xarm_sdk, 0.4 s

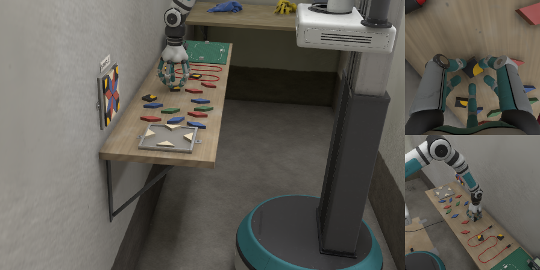R 603 -50 36, 0 0 -100, -39 92 0, 50, tips 0 -33 146, 31 -10 147, 20 26 146, -19 26 147, -32 -10 146. Base. Camera 239 1623 645, 13 -89 -44, -99 -16 4
arm.set_servo_cartesian([603.5, -49.7, 35.5, 180.0, 0.0, -157.2])
arm.set_gripper_position(268)
arm.move_thumb(0.0, -33.0, 146.3)
arm.move_index(31.2, -9.9, 146.5)
arm.move_middle(19.6, 26.5, 146.4)
arm.move_ring(-19.4, 26.2, 146.7)
arm.move_little(-31.6, -10.3, 146.2)
base.move(0.0, 0.0, 0.0)

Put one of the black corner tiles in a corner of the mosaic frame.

arm.set_servo_cartesian([603.1, -49.7, 30.7, 180.1, -0.1, -158.2])
arm.move_thumb(0.0, -33.1, 146.3)
arm.move_index(31.7, -9.9, 146.3)
arm.move_middle(19.8, 26.5, 146.3)
arm.move_ring(-19.2, 25.6, 146.3)
arm.move_little(-31.8, -10.3, 146.1)
